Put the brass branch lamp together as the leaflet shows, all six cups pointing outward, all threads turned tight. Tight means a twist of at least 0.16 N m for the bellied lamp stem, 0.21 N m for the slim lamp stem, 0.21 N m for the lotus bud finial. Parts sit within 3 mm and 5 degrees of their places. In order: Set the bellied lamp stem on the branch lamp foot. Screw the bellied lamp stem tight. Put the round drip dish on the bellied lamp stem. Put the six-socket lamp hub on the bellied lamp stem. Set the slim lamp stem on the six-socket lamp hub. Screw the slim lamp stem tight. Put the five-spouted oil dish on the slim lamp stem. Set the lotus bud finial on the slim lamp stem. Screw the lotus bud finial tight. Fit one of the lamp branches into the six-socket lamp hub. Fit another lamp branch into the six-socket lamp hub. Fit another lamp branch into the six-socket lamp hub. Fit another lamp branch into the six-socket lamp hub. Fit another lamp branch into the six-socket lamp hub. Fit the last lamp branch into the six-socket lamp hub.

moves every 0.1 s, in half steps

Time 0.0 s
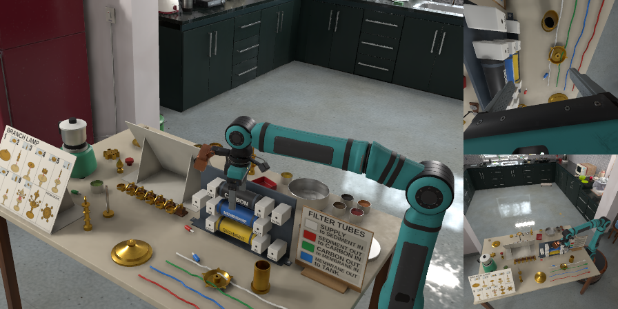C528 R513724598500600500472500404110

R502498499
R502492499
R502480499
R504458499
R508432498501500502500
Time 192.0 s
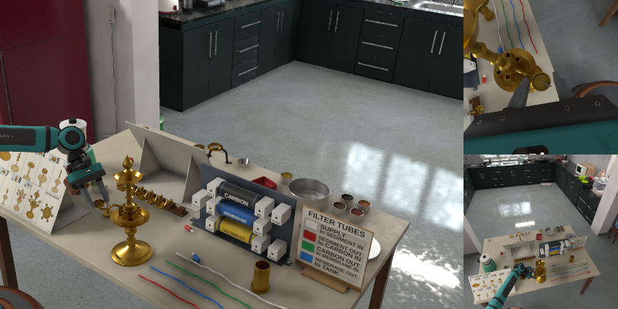C528 R401741607546579459433500426048

hold
R497496500
R491484505
R485470513
R486460526501492504500
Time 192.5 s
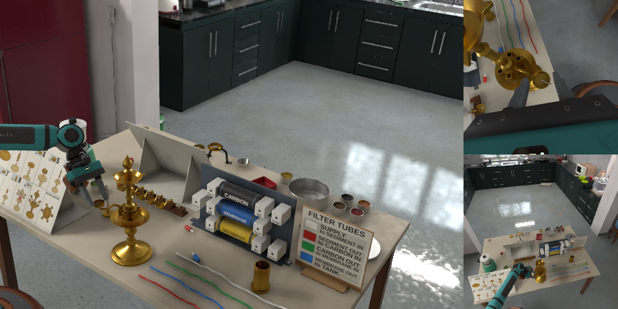C528 R400739608546579459433500426048

R495458542503482506500
R516468566504470510500
R539484590505464512500
R559508606504460512500
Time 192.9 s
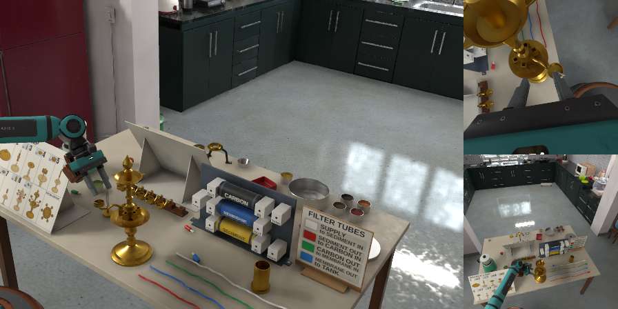C528 R403734619547582467445498416048

R570532612505460511503
R575554611506462510500
R577566606507464510500
R578574600509466509500
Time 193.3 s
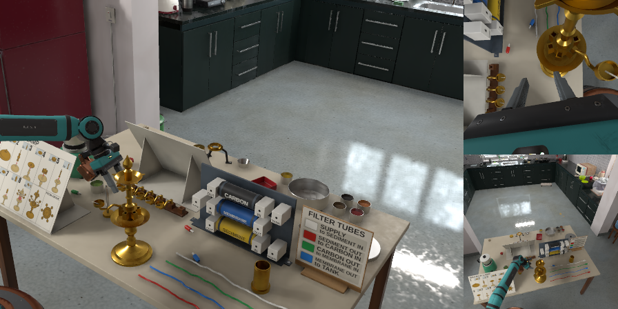C528 R415743636548586480464498407051

R577580598508466510500
R575584596508466510500
R576586596507466508500
R575586596506466509500
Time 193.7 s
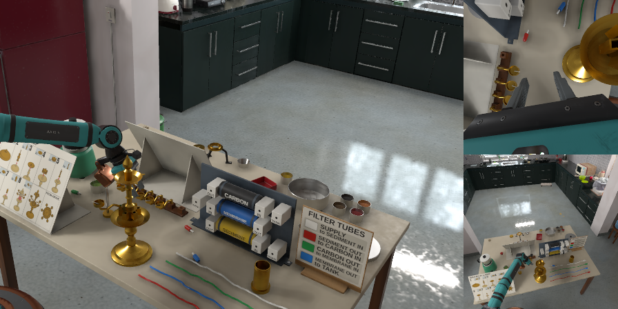C528 R427756652546589491481500402051

R575586594508466509500
R570582590508468509500
R564576581507472507500
R551560564506476506500
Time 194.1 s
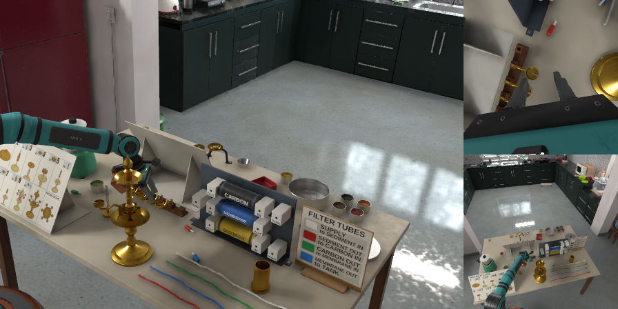C528 R438769666542591501498503400051

R538546547504482504500
R522526528
hold
hold
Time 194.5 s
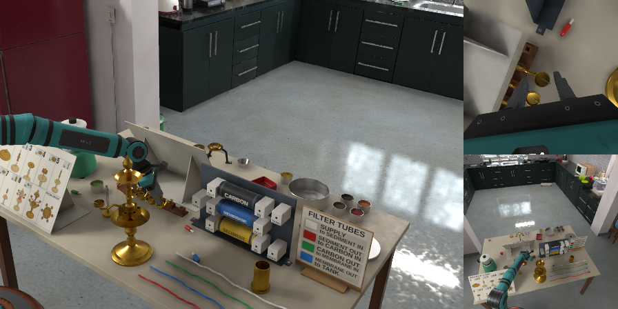C528 R442774671540591505504504400051

hold
hold
R500508500
R500516500500498500500
R500528500
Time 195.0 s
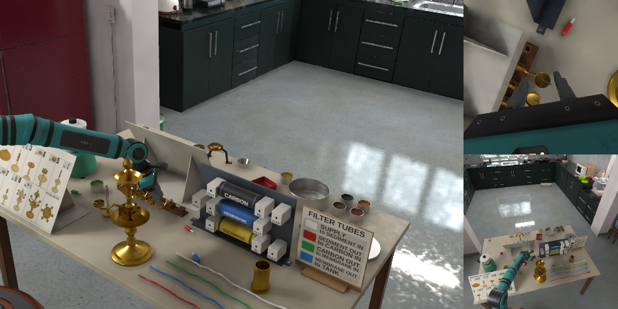C528 R442776671540591505505504400051

R498534500
R498534500
R498530500
R498520498
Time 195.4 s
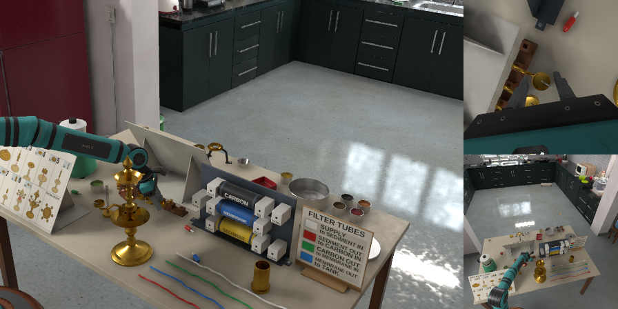C528 R442781671540591506505504400051

hold
hold
R498498500500500500460
R498498500500500500460
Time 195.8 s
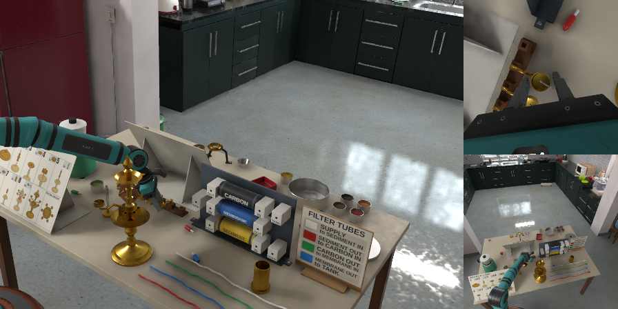C528 R442782671540591506505504400037

R498498500500500500460
R498496500500500500490
R498496500500500500490
R498496500500500500490
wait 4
R498480500
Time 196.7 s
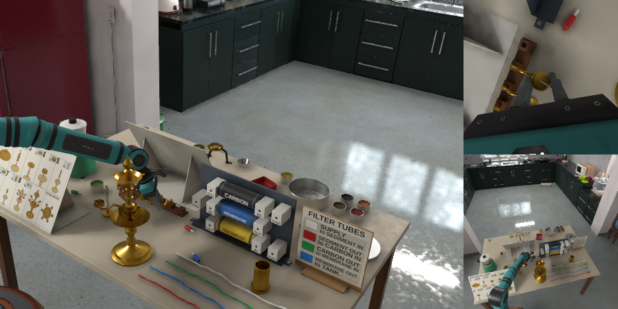C528 R442782671540592505505504400035

R498464500
R498450498502506498500
R498450496502512498500
R498454494502526500500
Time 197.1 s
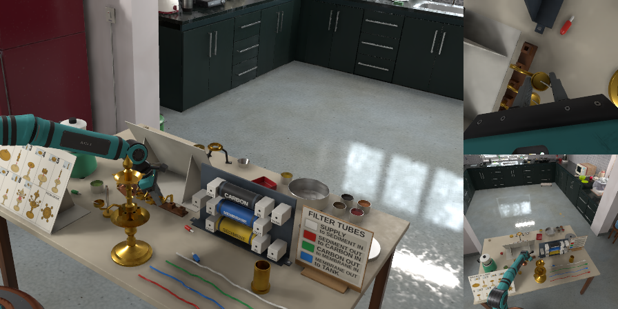C528 R442775670540591504501504400035

R498458492502538500500
R498460490500546500500
R497462488500550500500
R496462486500552502500
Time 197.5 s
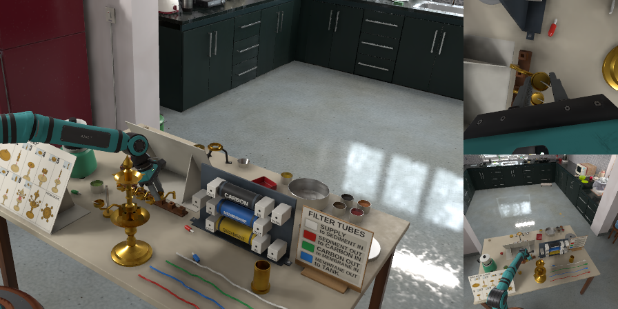C528 R442769669540592495477505403035

R495462485500552502500
R495462481501554502500
R495462480502554499500
R495462478502554499500
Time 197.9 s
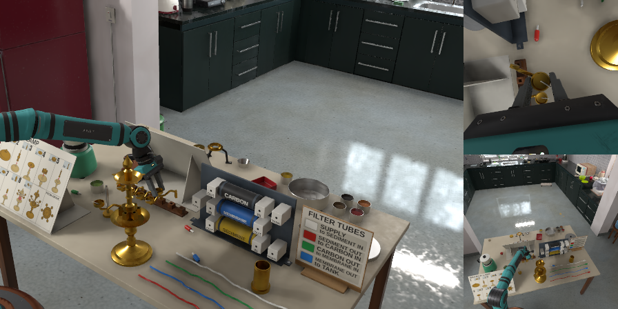C528 R442764666536592484449505414035

R493462479500552500500
R492462477501552502500
R492462476501552502500
R492462475501554502500
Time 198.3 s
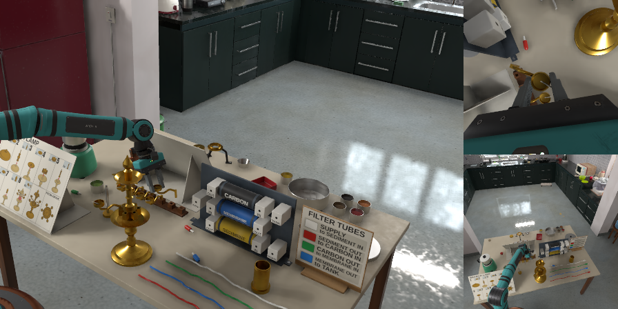C528 R441758663529592476427505432035

R492464477501554501500
R491464477500554500500
R492464477499552502500
R492464476499552502500
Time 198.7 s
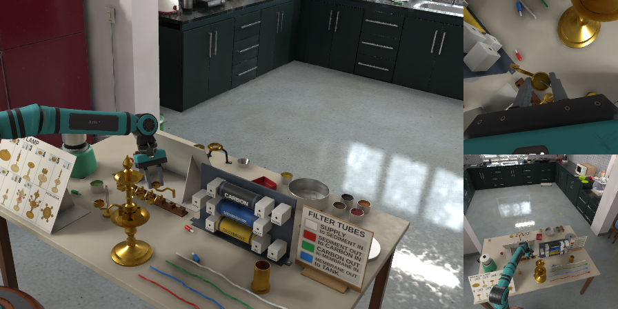C528 R440753659520593469410505456035

R491464475501552503500
R489466475502552501500
R490466475502552501500
R490468476500554500500
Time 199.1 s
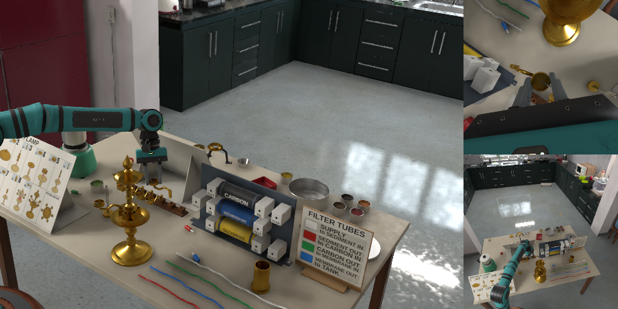C528 R438748655510593465401505484035

R491468476500554502500
R491468477500554502500
R491468478502552502500
R489468478502552502500
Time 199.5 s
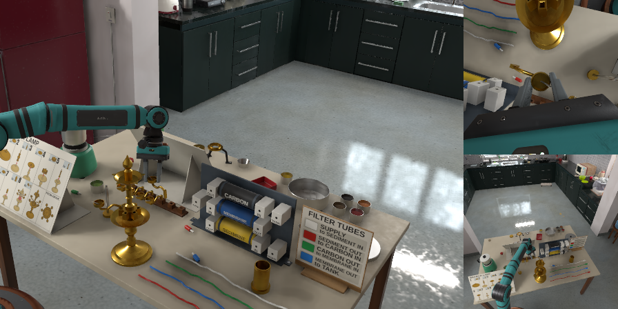C528 R437743652498593464401504513035

R490468479500552502500
R490470479500552502500
R491472480500552502500
R491474480501552502500
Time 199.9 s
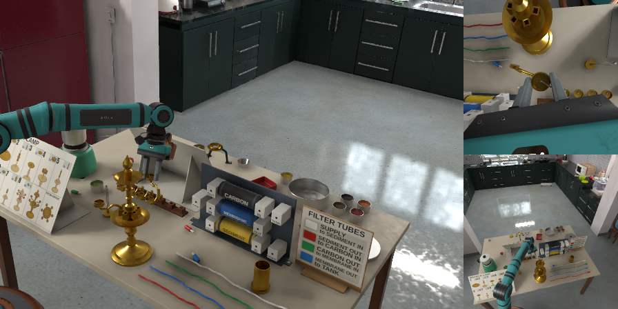C528 R436739648488594467409502541035

R492476480501554502500
R491478482501554502500
R490478483501554502500
R491480484500552503500
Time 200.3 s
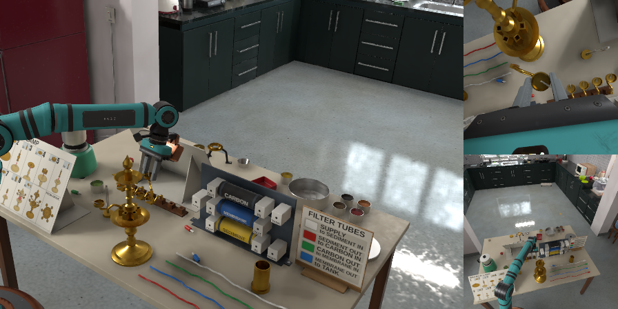C528 R435736645477594473425501566035

R493480485500552503500
R493484487500552503500
R494488486500552503500
R491490488500552503500
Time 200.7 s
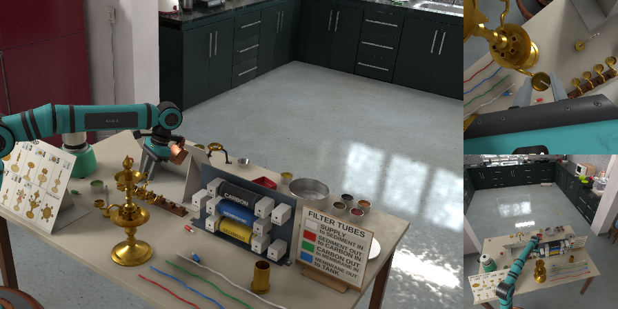C528 R434734643469593481447500585035

R492492487501550503500
R490496481501542503500
R487500472500530500500
R484504461500518500500
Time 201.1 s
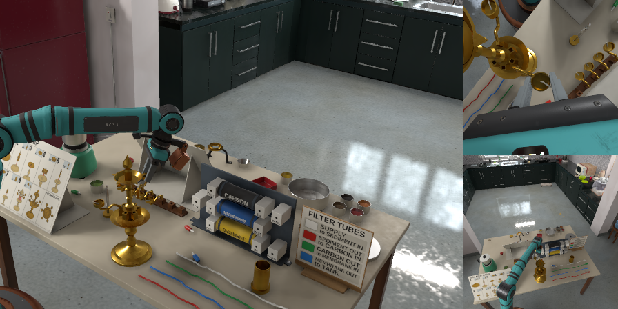C528 R433734640465593488467499594035

R482506457
R484504467
hold
hold
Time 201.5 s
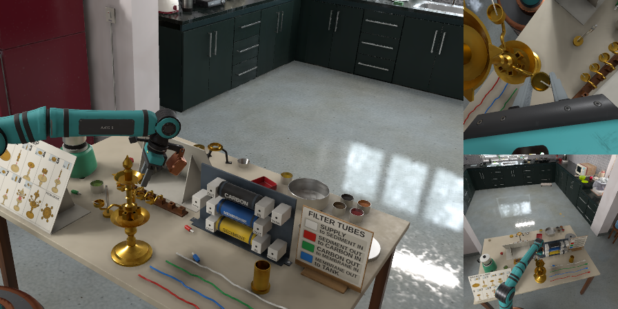C528 R431735635464593489469499595035

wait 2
R497502501
R497506501
R497510501
R498510499
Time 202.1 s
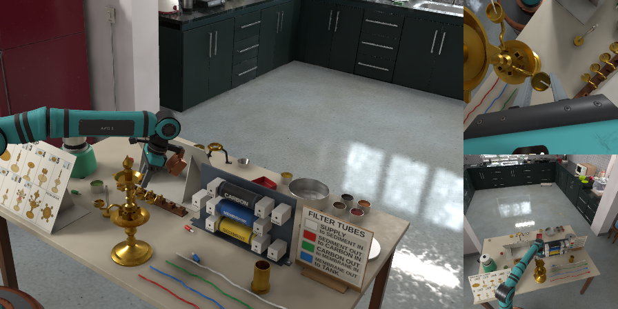C528 R431736635464593489469499595035

R496514499
R496518499
R497522501
R497524501
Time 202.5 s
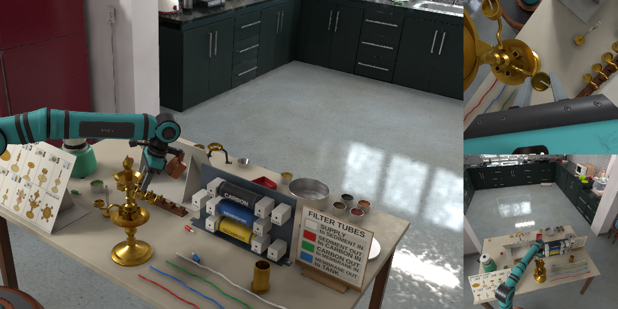C528 R431739635464593489469499595035

R497516501
hold
hold
hold
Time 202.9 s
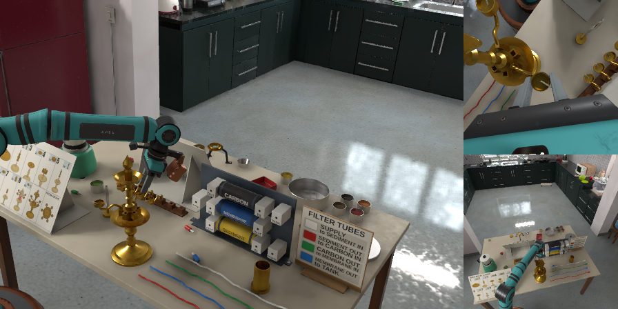C528 R431741635464593489469499595035

R496498499500500500513
hold
hold
hold
R501490503
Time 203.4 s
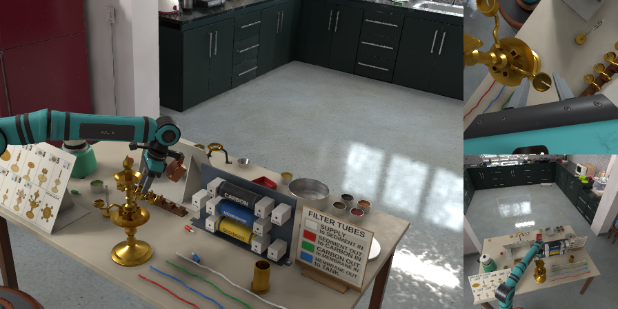C528 R431742635464593489469499595048

R507474504
R513466506504498495500
R518468510509492484500
R519478519514486475500
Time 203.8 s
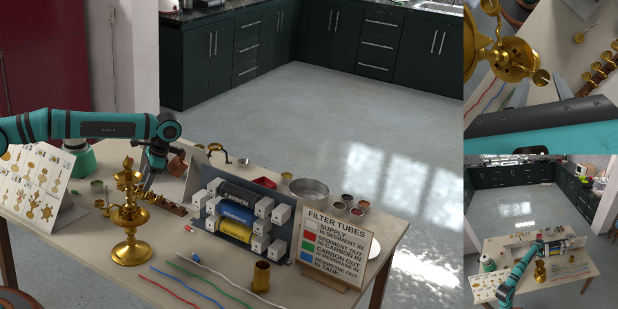C528 R433738636467594490468498595048

R519488530520482467500
R521496542522480461497
R520506553524478460500
R517516562526478459500
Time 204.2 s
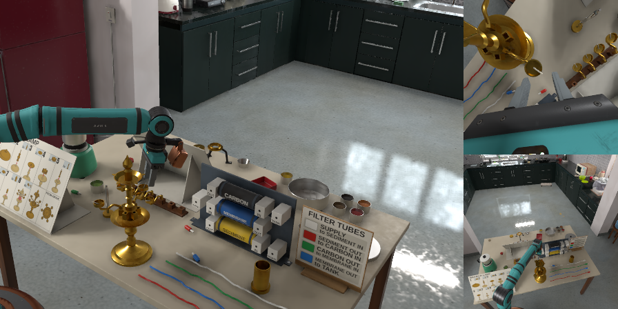C528 R436737641485599498458495590045

R511522571526478459500
R504532576528478458497
R496538580528478458500
R494544580529480459500
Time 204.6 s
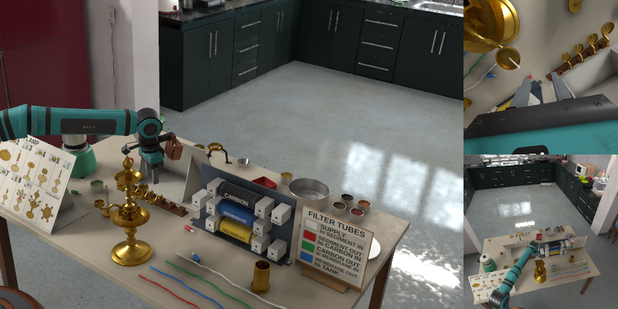C528 R438742653506599512445493584042

R488548581529480459500
R487554578530480460500
R483558572530478460500
R482564567531478461500
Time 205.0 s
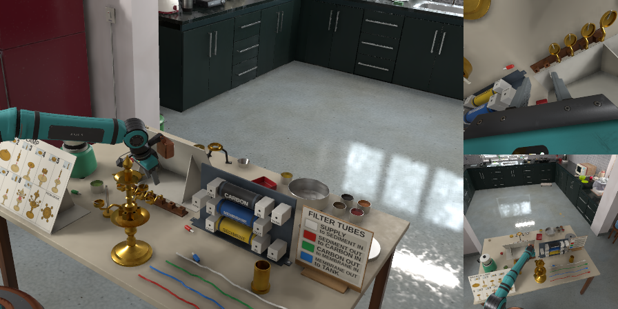C528 R437750665524593529435493576042

R482566561531478461500
R481568553533480462500
R480570545534480463500
R482570536532480464500
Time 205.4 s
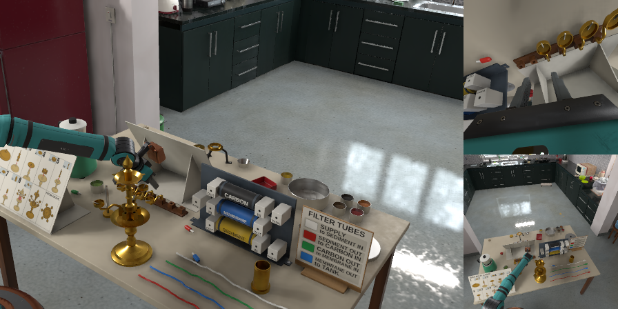C528 R434761675538579548425496566042

R484568527532482467500
R488560520525484471500
R491548512521488478500
R495530506514492485500
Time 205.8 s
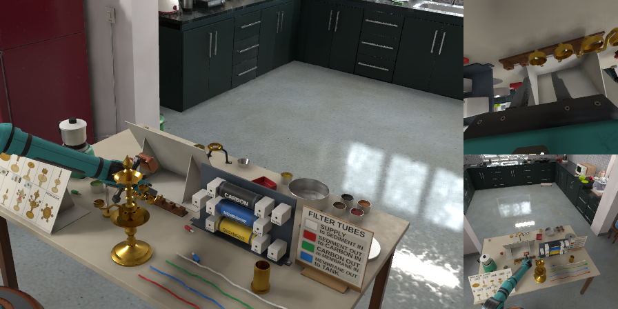C528 R432771679544564563419499558042

R497516502
R497506500504498495500
R497500499
hold
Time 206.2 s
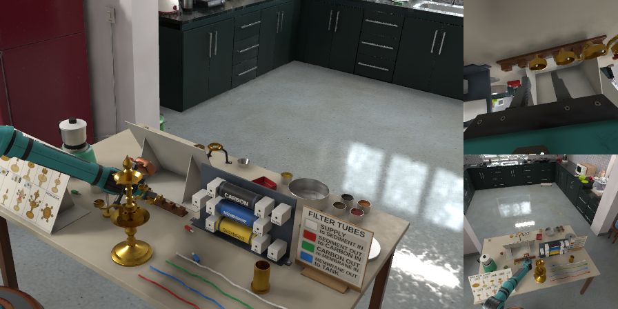C528 R432773679545560566418500557042

hold
R498506501
R497516499
R497528499
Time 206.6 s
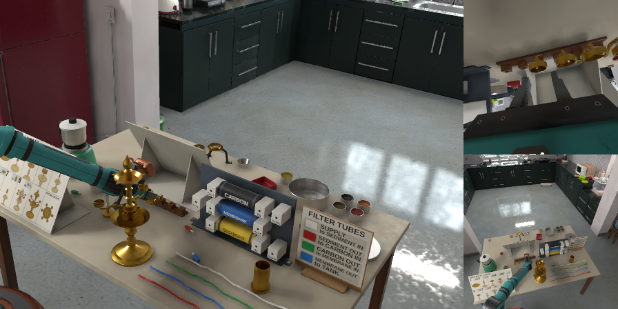C528 R432775680545560566417500556042

R497532499
R497534499
R499530498
R499520498
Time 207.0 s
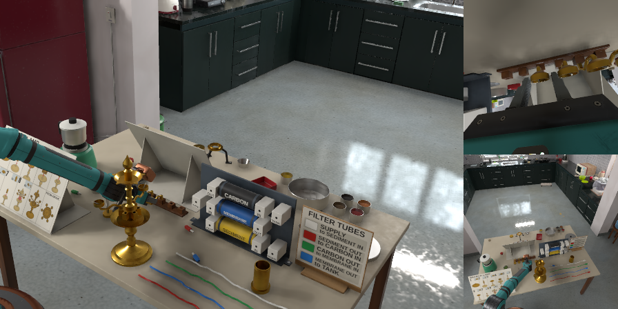C528 R432780679545560566417500556042

hold
hold
R498498501500500500460
R498498501500500500460
